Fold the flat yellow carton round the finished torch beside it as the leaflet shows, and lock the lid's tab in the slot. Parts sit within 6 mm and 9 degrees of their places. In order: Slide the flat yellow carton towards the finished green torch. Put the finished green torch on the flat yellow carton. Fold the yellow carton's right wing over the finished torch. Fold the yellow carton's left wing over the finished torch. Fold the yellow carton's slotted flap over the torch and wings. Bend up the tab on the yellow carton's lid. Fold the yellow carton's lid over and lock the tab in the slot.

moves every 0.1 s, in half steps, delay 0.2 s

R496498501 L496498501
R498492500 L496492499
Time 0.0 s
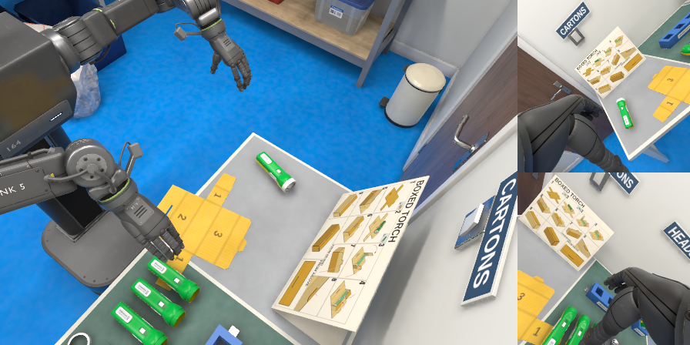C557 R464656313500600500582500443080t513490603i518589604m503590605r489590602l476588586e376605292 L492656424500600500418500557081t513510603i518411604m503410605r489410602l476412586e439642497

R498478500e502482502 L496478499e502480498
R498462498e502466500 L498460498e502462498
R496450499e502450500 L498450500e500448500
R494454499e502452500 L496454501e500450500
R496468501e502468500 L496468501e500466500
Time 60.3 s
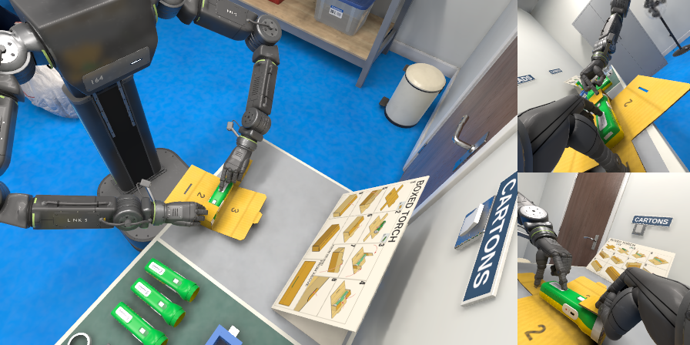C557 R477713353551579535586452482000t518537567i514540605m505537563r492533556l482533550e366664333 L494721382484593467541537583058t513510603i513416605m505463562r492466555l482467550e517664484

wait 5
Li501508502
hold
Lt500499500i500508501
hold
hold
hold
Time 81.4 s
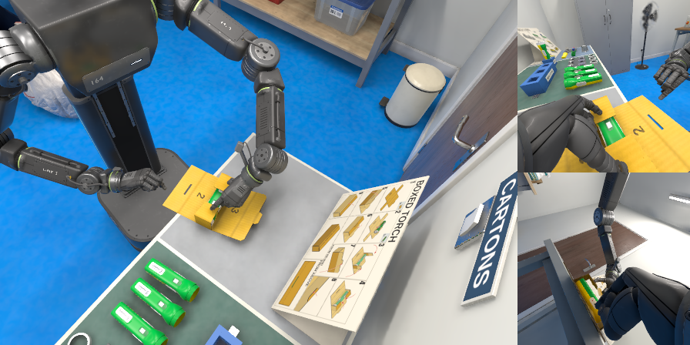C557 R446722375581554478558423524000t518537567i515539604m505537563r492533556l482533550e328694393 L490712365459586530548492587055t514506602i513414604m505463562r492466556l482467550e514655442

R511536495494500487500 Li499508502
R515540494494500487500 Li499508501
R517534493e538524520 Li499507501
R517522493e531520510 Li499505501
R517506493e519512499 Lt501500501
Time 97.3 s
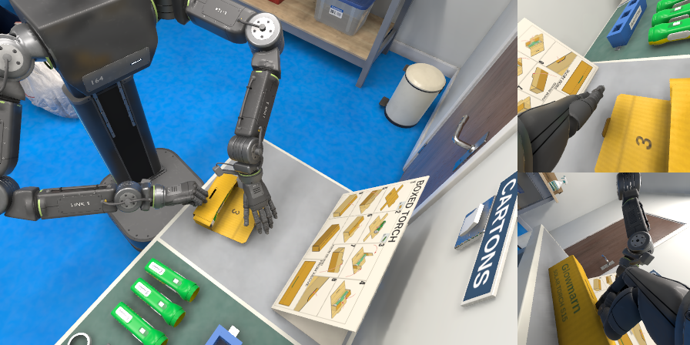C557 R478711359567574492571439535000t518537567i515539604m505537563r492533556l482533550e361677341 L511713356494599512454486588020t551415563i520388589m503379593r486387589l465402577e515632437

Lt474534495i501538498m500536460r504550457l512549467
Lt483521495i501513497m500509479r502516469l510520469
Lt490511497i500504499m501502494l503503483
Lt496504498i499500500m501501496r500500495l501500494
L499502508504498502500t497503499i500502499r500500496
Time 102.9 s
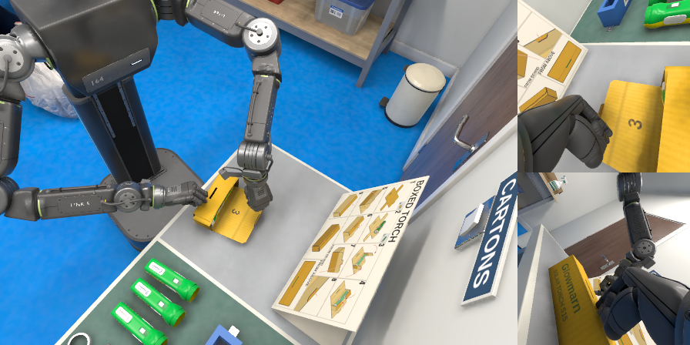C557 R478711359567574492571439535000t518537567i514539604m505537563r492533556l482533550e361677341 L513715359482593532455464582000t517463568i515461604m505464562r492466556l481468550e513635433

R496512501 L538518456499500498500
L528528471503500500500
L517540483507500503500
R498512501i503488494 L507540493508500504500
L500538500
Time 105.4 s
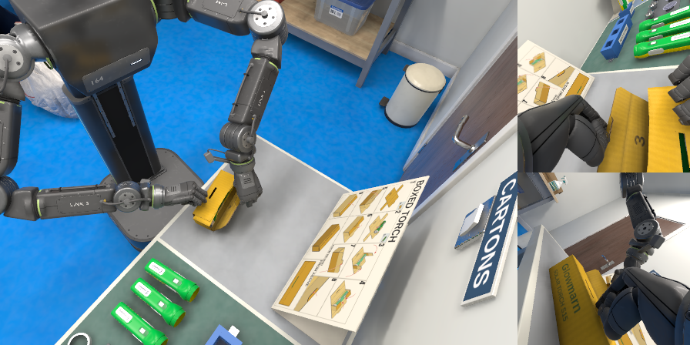C557 R478711359567574492571439535000t518537567i515540604m505537563r492533556l482533550e361677341 L503705359497600508464491593000t518463568i514457605m505464562r492466556l481468550e517625441

L447496530484506494500i501504499
Ri502491496 L451502527484504494500i501506498
L459508521485502496500
L470510516485500496500
Ri500489495 L479516515486500498500i501506498
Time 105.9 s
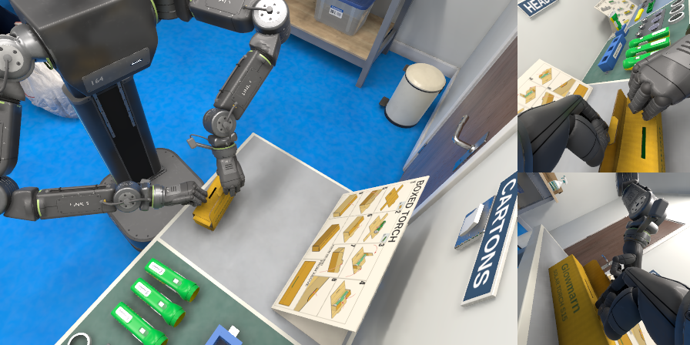C557 R478711359567574491571439535000t518537567i516540604m505537563r492533556l482533550e361677341 L493703364501600497468503595000t518463568i514458605m505464562r492466556l481468550e519627446

Ri500488495 L485518510488500496500
Ri501489495 L489518508490500497500
L490516507490500497500e501522504
L492514506493500497500i501507498e500512500
Ri503490495 L493512505e499508498
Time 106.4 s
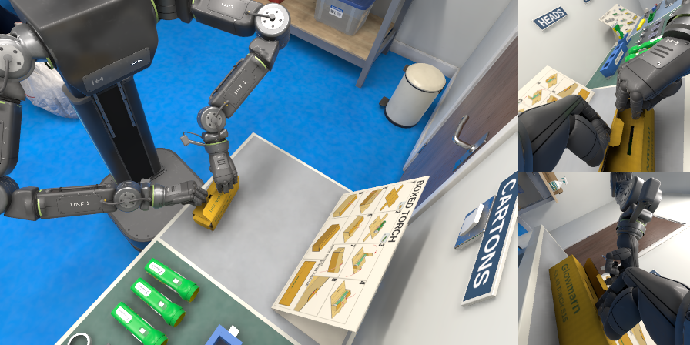C557 R478711359567574492571439535000t518537567i515538604m505537563r492533556l482533550e361677341 L489706366504599487468513594000t518463568i514458605m505464562r492466556l481468550e520633449

Ri502491495
L497506502i501508497
Ri503489495
Ri502489495
Ri503489495
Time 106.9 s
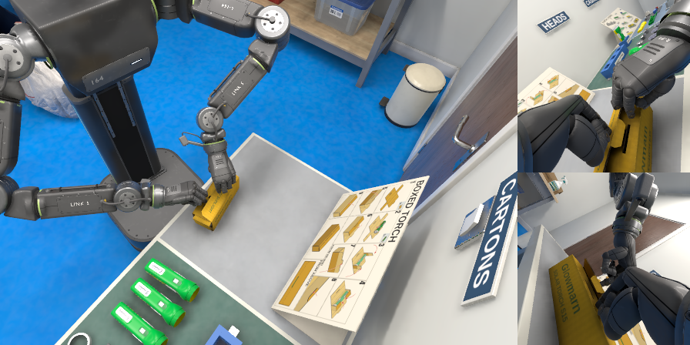C557 R478711359567574492571439535000t518537567i515539604m505537563r492533556l482533550e361677341 L488707366506599484468517593000t518463568i514458605m505464562r492466556l481468550e520634449

Ri504487494
Li501508497
L497504502
R497512500i503489494 L495506503
Ri503489495 Li501507497
L495506503
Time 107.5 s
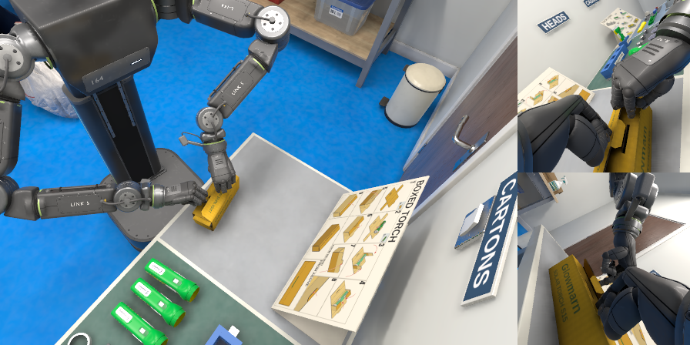C557 R478711359567574492571439535000t518537567i515539604m505537563r492533556l482533550e361677341 L488707366505599484468516593000t518463568i514460604m505464562r492466556l481468550e520635449

L497506502
R497512500
Li501506498
Ri503489495 Li501505498
Li501504498
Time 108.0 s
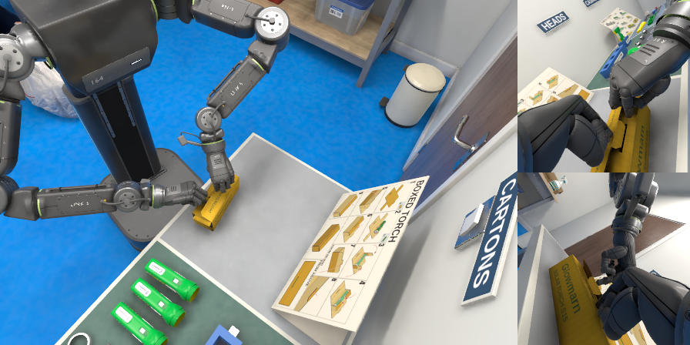C557 R478711359567574491571439535000t518537567i515539604m505537563r492533556l482533550e361677341 L487707367505599485468516593000t518463568i515463603m505464562r492466556l481468550e520635449

Li500502499
Ri503490495
Li500503499
hold
R496512501i503487494 Li500501500
Ri503488494
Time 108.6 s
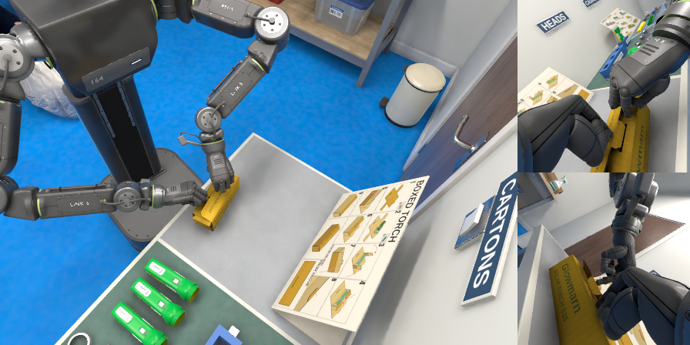C557 R478711359567574491571439535000t518537567i514540604m505537563r492533556l482533550e361677341 L487707367505599485468516593000t518463568i515463604m505464562r492466556l481468550e520635449

Ri503487494
Ri504487494
hold
Li500501500
Ri503488494 Li500499500
hold
Li500498501
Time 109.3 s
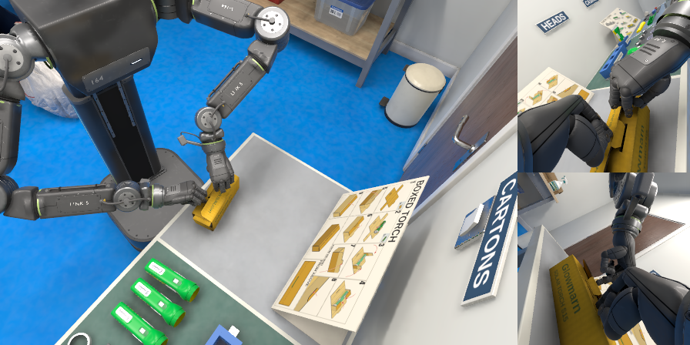C557 R478711359567574491571439535000t518537567i515539604m505537563r492533556l482533550e361677341 L487707367505599485468516593000t518463568i515463604m505464562r492466556l481468550e520635449

Ri504487494
Lt499500500i499498501
L500506500i499498501
Ri503489494 L498508501i499497501
Ri503489495
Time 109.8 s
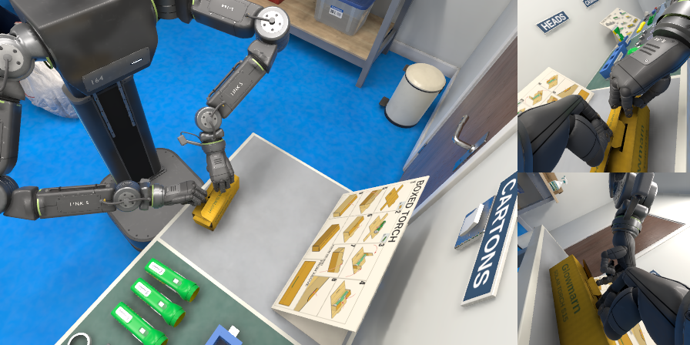C557 R478711359567574491571439535000t518537567i515539604m505537563r492533556l482533550e361677341 L487707367505599485468516593000t518463568i515462604m505464562r492466556l481468550e520635449

L498508501
L500508500
L499510498i499498501
hold
hold
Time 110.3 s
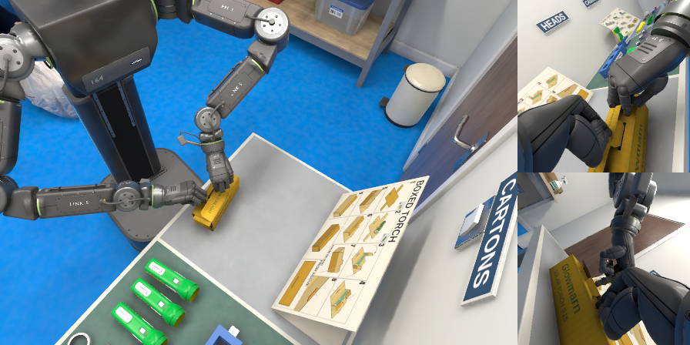C557 R478711359567574491571439535000t518537567i515539604m505537563r492533556l482533550e361677341 L487708367505599485468516593000t517463568i514460604m505464562r492466556l481468550e520636449

Li499497501
Ri502490495
hold
hold
R500512500i503488494
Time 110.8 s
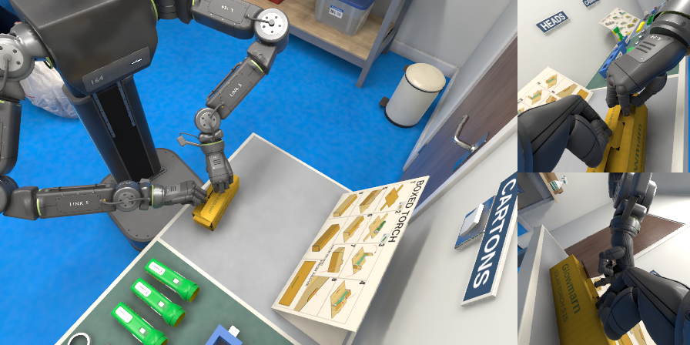C557 R478711359567574491571439535000t518537567i515539604m505537563r492533556l482533550e361677341 L487708367505599485468516593000t517463568i514460605m505464562r492466556l481468550e520636449

R503512498i503487494
R505512497 L501506502
R505514497
R504514495i503490495
Ri502491495 L502506499
Ri502492496
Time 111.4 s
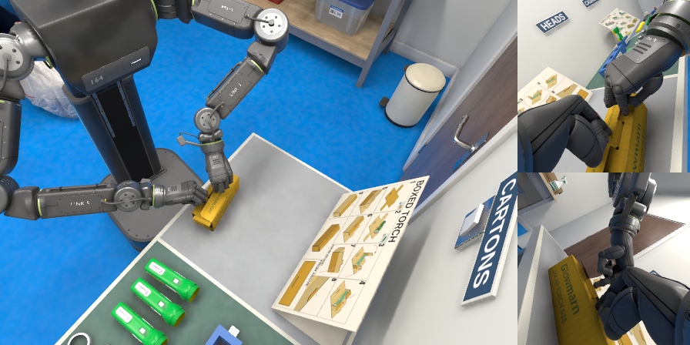C557 R478711359567574492571439535000t518537567i515536603m505537563r492533556l482533550e362677341 L486708367505599484468516593000t517463568i514459605m505464562r492466556l481468550e520636449

Ri502492496
hold
hold
Li500499500
hold
R502514496
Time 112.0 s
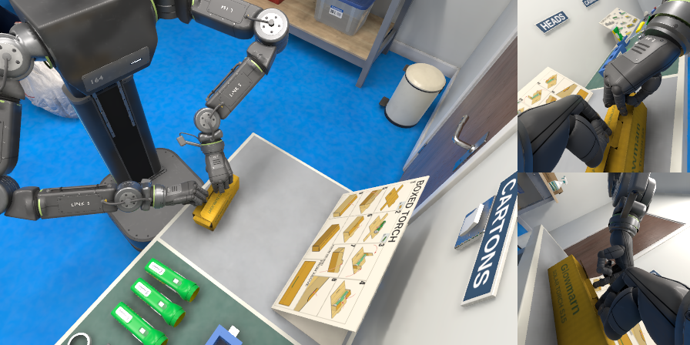C557 R478711359567574492571439535000t518537567i515537603m505537563r492533556l482533550e362677341 L486709367505599485468516593000t517463568i514459605m505464562r492466556l481468550e520636449

Li499497501
R502514496 Li499496501
Li499497501
Ri502491495 Li500498501
Li499498501
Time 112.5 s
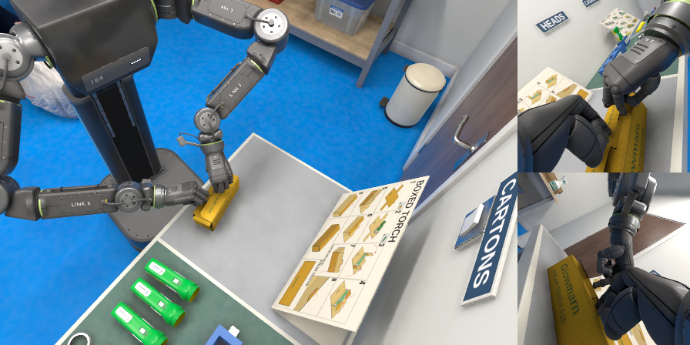C557 R479711359567574492571439535000t518537567i515537603m505537563r492533556l482533550e362677341 L486709367505599485468516593000t517463568i514458605m505464562r492466556l481468550e520636449

Li500501500
Li500502499
Ri502491496
Li500502499
hold
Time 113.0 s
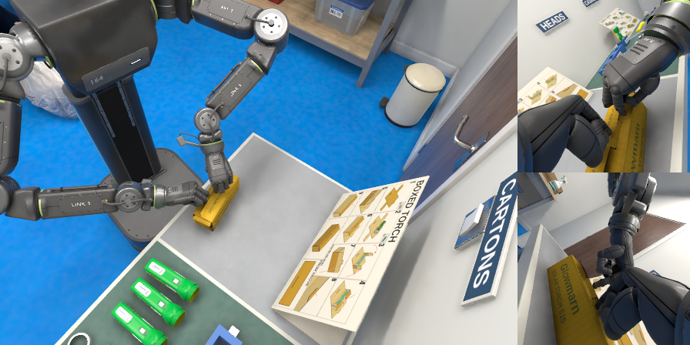C557 R479711359567574492571439535000t518537567i515538603m505537563r492533556l482533550e362677341 L486709367505599485468516593000t517463568i514459605m505464562r492466556l481468550e520636449

Ri502490495 L501506502i500503499
L501508502
L501510502i501504499
L501512502i501505498
L500514500i501503499
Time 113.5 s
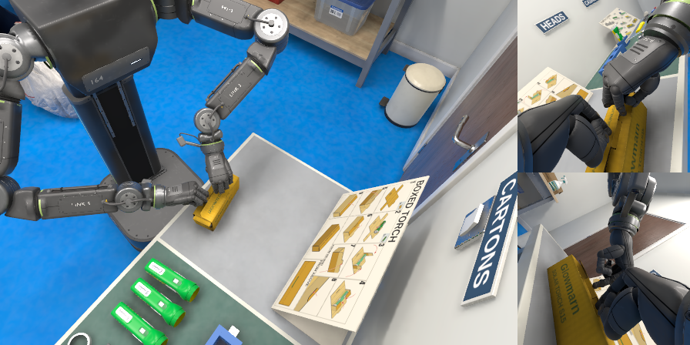C557 R479711359567574492571439535000t518537567i515537603m505537563r492533556l482533550e362677341 L486709367505599484468516593000t517463568i514458605m505464562r492466556l481468550e520637449

L498514501i500503498
L500516503i500502499
L500518503i500501499
L501518502i501505498
L500518500i501506498
